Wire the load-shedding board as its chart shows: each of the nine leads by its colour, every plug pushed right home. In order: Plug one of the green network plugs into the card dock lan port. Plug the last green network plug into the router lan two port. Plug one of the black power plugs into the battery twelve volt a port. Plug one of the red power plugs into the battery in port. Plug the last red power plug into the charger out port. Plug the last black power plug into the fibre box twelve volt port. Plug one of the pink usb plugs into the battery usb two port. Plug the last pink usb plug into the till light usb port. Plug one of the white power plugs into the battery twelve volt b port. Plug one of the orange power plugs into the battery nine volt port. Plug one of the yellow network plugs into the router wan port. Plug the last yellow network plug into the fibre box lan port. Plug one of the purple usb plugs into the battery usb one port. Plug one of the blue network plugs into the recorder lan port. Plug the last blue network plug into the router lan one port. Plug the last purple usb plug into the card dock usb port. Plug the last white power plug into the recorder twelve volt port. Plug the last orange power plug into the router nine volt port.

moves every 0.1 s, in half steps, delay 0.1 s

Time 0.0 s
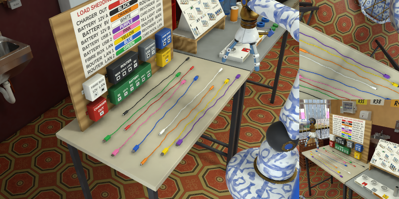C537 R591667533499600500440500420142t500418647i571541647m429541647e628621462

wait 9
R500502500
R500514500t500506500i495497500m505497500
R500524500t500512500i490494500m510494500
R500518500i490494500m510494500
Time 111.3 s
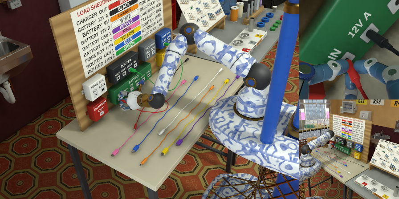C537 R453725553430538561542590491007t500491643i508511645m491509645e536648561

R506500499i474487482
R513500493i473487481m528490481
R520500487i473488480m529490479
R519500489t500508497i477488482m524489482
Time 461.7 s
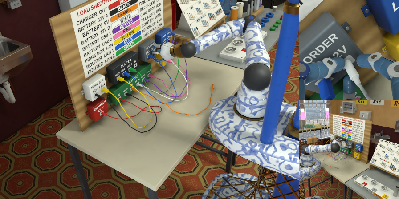C537 R496697616438537569555583505024t500484644i518510647m480512647e612659597

R495496504t500476507m502499500
R496496502t500475507
R496498502
R497496500
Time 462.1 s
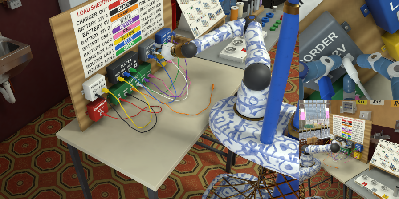C537 R497697615438537569555583505025t500480646i518510647m482511647e612659597

R502494497
R510488490t500481504
R519484485498502499500t500486503
R531478479491506496500t500495501
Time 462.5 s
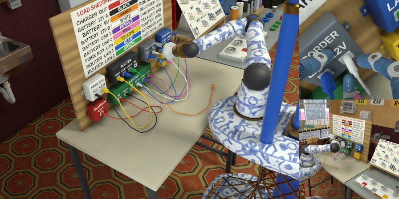C537 R500696613437537569555583506036t500463651i518510647m482511647e614658596

R541474473480510493500t500512498
R546474472471516488500t500517496e519458482
R548476474464520485500t500516496
R549484475461526485500
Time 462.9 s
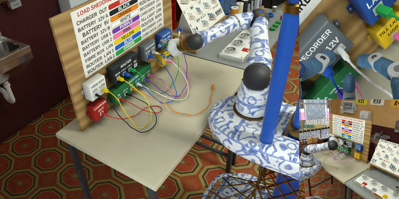C537 R509691607447552567560579487030t500473649i518510647m482511647e618650593

R551490476461530488500
R553498480462534491500
R556508483462538491500
R558516484463542492500e498496499
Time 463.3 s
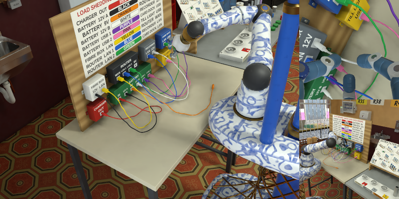C537 R521690602466573559558566452026t500479647i518510647m482511647e620644590

R559524485465544493500
R563532487466544494500
R567536485468544496500
R569542485470544497500e531520499
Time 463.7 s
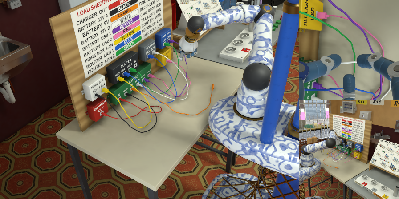C537 R535696599485587547539548422026t500479647i518510647m482511647e623644589

R572548485471544498500e540526498
R575558484471544498500e548530494
R579566482473546499500e556534490
R572564485479542501500e555536487
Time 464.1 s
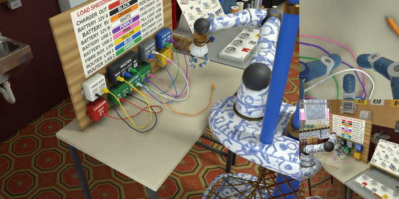C537 R551708595498595530510530405026t500479647i518510647m482511647e632649588

R560558488484534501500e545532487
R544550488490524500500e537524488
R532538492494516501500e526518489
R525532494497514500500e520518493
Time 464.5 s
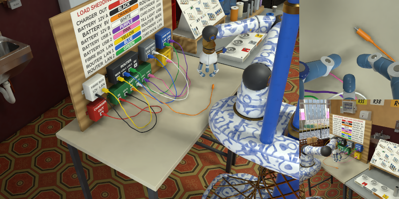C537 R563721592502598520487520403026t500479647i518510647m482511647e642656585

R521528496498512499500
R515522497498508499500
R510514497498504499500
R506506499500502500500
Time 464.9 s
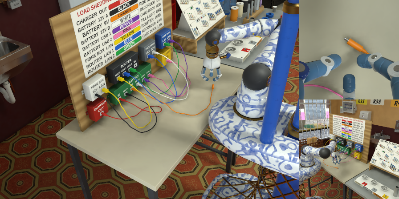C537 R568726591504598518480519404026t500479647i518510647m482511647e646659584

hold
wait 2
R500500500t500503499i498499499m503498499
R501504498t500509496i490494495m511494495
R503506500t500502499i498499499m503498499
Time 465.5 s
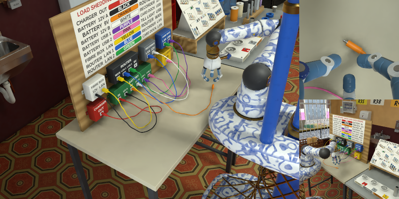C537 R568727591504598518479519404025t500479647i518510646m482510647e647660583

R504508501t500508497i490494496m510494495
R504508498t500497502i504502503m496502502
R504508498499502502500t500502500i498499500m503498499
R504510498t500496502i505503503m494503503
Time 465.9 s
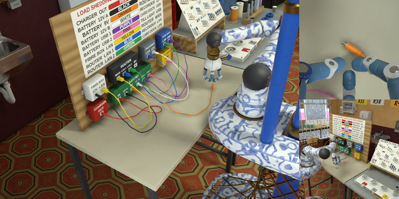C537 R569728590504598518479519404008t500486644i510506644m490506643e647660583

R504510498
R504508498t500497501
R504508498
R504508501e503512500
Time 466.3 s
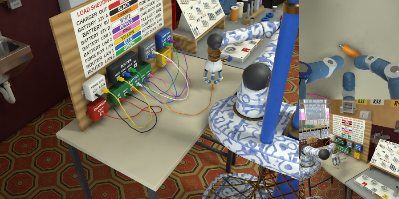C537 R570731590504598518478518404018t500483646i515508646m485508646e649661583

R504508501
R504510498
R504510498
R503508500
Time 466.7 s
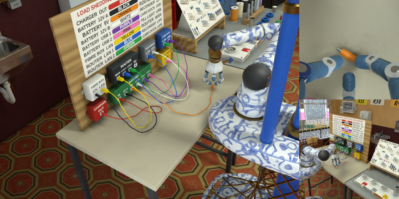C537 R571733590504598518478518404019t500482646i515509646m485508646e650663582

R500508500
R500508500
R500508500
R500508500
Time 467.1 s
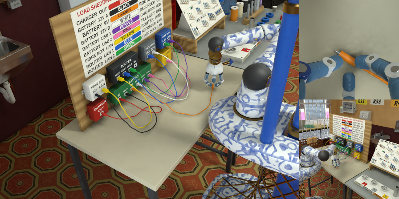C537 R571735590504598518478518404019t500482646i515509647m485508646e650664582

R500506500
R498504499
R498504499
R499504502
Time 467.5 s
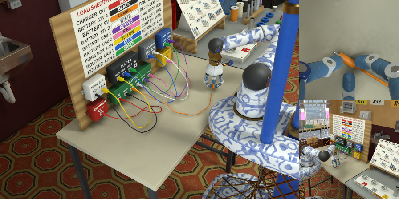C537 R571736590504598518478518404019t500482646i515509647m485508646e650665583

R499504502
R498504499
R498504499
R497504500
